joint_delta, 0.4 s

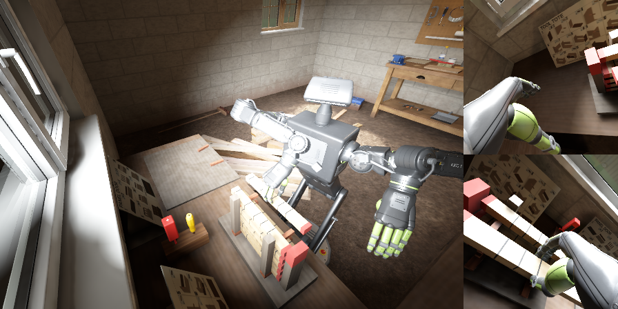R joints 122 4 -96 101 84 -91 106, 424 68 281, 1 0 -100, 98 -19 1, 30, tips 14 25 124, 23 69 125, 7 70 125, -10 43 56, -22 42 51. L joints 7 110 24 117 96 -82 48, 386 383 360, 0 0 -100, -97 -26 0, 96, tips 15 12 123, 21 -106 124, 4 -106 125, -13 -107 122, -28 -104 102. Torso joints 407. Base. Camera 904 389 896, -52 -62 -59, -75 67 -3

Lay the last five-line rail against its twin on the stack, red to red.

R478481481457475514490485t504538483i497479493m499481492r500500500l501499501 B500500500
